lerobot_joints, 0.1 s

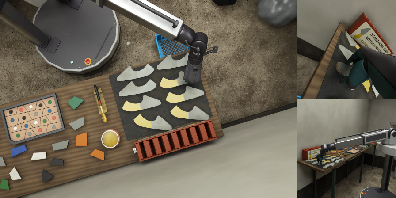R joints -2 77 290 -38 -69 73, 846 -78 825, -9 -5 -99, 47 -88 0, 14, tips 15 24 122, 15 73 123, 7 33 78, -8 29 71, -16 30 62. Torso joints 698. Base. Camera 764 -366 2144, -4 8 -100, 90 44 0
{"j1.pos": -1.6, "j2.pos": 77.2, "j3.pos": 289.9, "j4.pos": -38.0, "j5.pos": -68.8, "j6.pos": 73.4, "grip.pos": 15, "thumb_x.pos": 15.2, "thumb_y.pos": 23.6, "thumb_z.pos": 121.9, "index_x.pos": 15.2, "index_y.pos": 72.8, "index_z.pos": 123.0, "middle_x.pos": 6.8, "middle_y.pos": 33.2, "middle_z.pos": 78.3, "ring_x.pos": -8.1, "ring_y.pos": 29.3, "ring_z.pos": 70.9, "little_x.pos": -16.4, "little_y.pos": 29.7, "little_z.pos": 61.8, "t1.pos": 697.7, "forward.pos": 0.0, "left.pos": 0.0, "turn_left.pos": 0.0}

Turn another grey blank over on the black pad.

{"j1.pos": -1.1, "j2.pos": 79.4, "j3.pos": 260.2, "j4.pos": -36.6, "j5.pos": -67.3, "j6.pos": 73.6, "grip.pos": 0, "thumb_x.pos": 15.2, "thumb_y.pos": 30.6, "thumb_z.pos": 119.9, "index_x.pos": 16.2, "index_y.pos": 64.8, "index_z.pos": 122.0, "middle_x.pos": 6.8, "middle_y.pos": 32.2, "middle_z.pos": 74.3, "ring_x.pos": -8.1, "ring_y.pos": 28.3, "ring_z.pos": 67.0, "little_x.pos": -15.6, "little_y.pos": 29.4, "little_z.pos": 60.3, "t1.pos": 697.8, "forward.pos": -0.2, "left.pos": 0.1, "turn_left.pos": 0.0}
